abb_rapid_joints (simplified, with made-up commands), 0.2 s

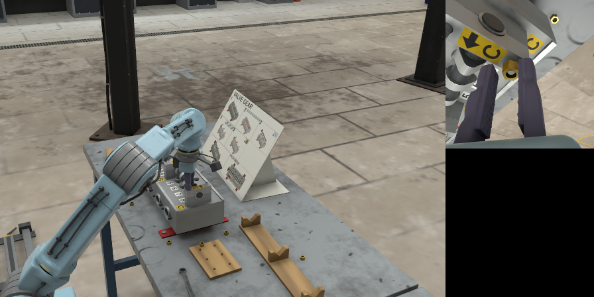R joints 17 38 65 84 -63 97 -121, 546 188 185, -1 0 -100, -64 -77 1, 20. Torso joints 438. Base. Camera 83 -1005 922, 39 81 -43, 90 -43 1
MoveAbsJ [16.8,37.5,64.7,83.7,-63.2,96.8,-120.7], v10, fine, tool0;
g_MoveTo 20.2;
Set_torso [437.5];
Set_base [0.0,0.0,0.0];

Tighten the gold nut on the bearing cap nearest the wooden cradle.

MoveAbsJ [16.8,37.5,64.7,83.7,-63.1,96.8,-120.8], v10, fine, tool0;
g_MoveTo 0.2;
Set_base [0.0,0.1,0.0];
